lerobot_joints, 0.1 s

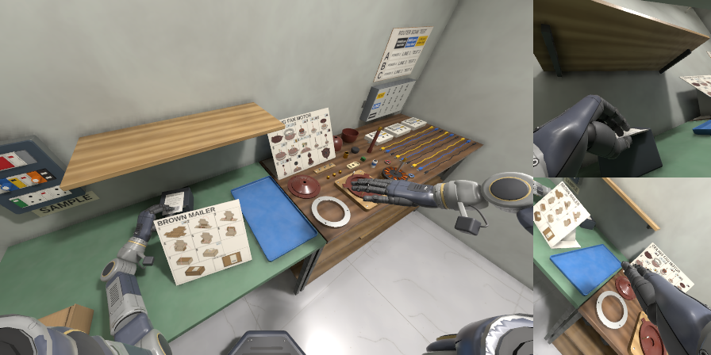R joints 94 85 -85 102 118 -59 -45, 427 -336 243, 12 12 -99, 70 70 17, 29, tips 56 104 74, 27 143 97, 4 153 101, -18 145 98, -39 120 88. L joints 50 15 -5 59 112 -64 -95, 546 386 84, 82 -39 -41, -50 -13 -86, 5, tips 15 -34 124, 21 -55 125, 4 -53 126, -13 -56 122, -28 -54 109. Torso joints 584. Base. Head 0 43. Camera 115 -1 671, 73 0 -68, 0 -100 0
{"right_j1.pos": 94.4, "right_j2.pos": 85.3, "right_j3.pos": -85.3, "right_j4.pos": 101.9, "right_j5.pos": 117.6, "right_j6.pos": -59.3, "right_j7.pos": -45.2, "right_grip.pos": 31, "right_thumb_x.pos": 56.1, "right_thumb_y.pos": 103.9, "right_thumb_z.pos": 74.2, "right_index_x.pos": 26.6, "right_index_y.pos": 143.4, "right_index_z.pos": 96.8, "right_middle_x.pos": 4.0, "right_middle_y.pos": 153.3, "right_middle_z.pos": 101.5, "right_ring_x.pos": -17.8, "right_ring_y.pos": 145.1, "right_ring_z.pos": 97.5, "right_little_x.pos": -39.4, "right_little_y.pos": 120.4, "right_little_z.pos": 88.4, "left_j1.pos": 50.1, "left_j2.pos": 15.1, "left_j3.pos": -4.9, "left_j4.pos": 59.5, "left_j5.pos": 111.7, "left_j6.pos": -64.5, "left_j7.pos": -95.2, "left_grip.pos": 5, "left_thumb_x.pos": 14.9, "left_thumb_y.pos": -34.4, "left_thumb_z.pos": 124.4, "left_index_x.pos": 21.2, "left_index_y.pos": -55.0, "left_index_z.pos": 125.2, "left_middle_x.pos": 4.0, "left_middle_y.pos": -53.3, "left_middle_z.pos": 126.2, "left_ring_x.pos": -12.9, "left_ring_y.pos": -56.1, "left_ring_z.pos": 122.4, "left_little_x.pos": -27.8, "left_little_y.pos": -53.9, "left_little_z.pos": 109.3, "t1.pos": 583.9, "forward.pos": 0.0, "left.pos": 0.0, "turn_left.pos": 0.0, "pan.pos": -0.1, "tilt.pos": 42.9}

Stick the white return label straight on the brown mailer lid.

{"right_j1.pos": 94.4, "right_j2.pos": 85.3, "right_j3.pos": -85.3, "right_j4.pos": 101.9, "right_j5.pos": 117.7, "right_j6.pos": -59.3, "right_j7.pos": -45.2, "right_grip.pos": 30, "right_thumb_x.pos": 53.1, "right_thumb_y.pos": 104.9, "right_thumb_z.pos": 74.2, "right_index_x.pos": 26.7, "right_index_y.pos": 143.6, "right_index_z.pos": 96.6, "right_middle_x.pos": 4.0, "right_middle_y.pos": 153.4, "right_middle_z.pos": 101.4, "right_ring_x.pos": -17.9, "right_ring_y.pos": 145.2, "right_ring_z.pos": 97.3, "right_little_x.pos": -40.0, "right_little_y.pos": 122.6, "right_little_z.pos": 85.4, "left_j1.pos": 50.2, "left_j2.pos": 14.7, "left_j3.pos": -5.0, "left_j4.pos": 61.3, "left_j5.pos": 111.0, "left_j6.pos": -63.9, "left_j7.pos": -93.6, "left_grip.pos": 5, "left_thumb_x.pos": 15.1, "left_thumb_y.pos": -33.0, "left_thumb_z.pos": 124.2, "left_index_x.pos": 21.2, "left_index_y.pos": -51.0, "left_index_z.pos": 125.2, "left_middle_x.pos": 4.1, "left_middle_y.pos": -53.1, "left_middle_z.pos": 124.6, "left_ring_x.pos": -12.9, "left_ring_y.pos": -57.1, "left_ring_z.pos": 121.4, "left_little_x.pos": -27.8, "left_little_y.pos": -53.2, "left_little_z.pos": 109.3, "t1.pos": 583.9, "forward.pos": 0.0, "left.pos": 0.1, "turn_left.pos": 0.0, "pan.pos": -0.1, "tilt.pos": 42.9}
